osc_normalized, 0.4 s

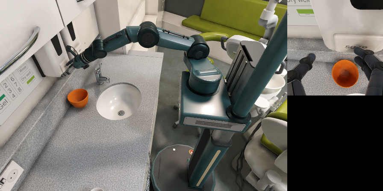R 730 -25 305, 84 10 -54, 12 -99 -1, 66, tips 0 -41 123, 10 38 122, -10 40 123. Camera 224 627 834, 12 -70 -70, -99 -16 0

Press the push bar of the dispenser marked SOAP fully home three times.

[-0.058, 0.005, -0.005, 0.000, 0.000, 0.000, -0.29, 0.000, 0.000, 0.000, 0.000, 0.012, 0.006, 0.000, 0.000, 0.000]
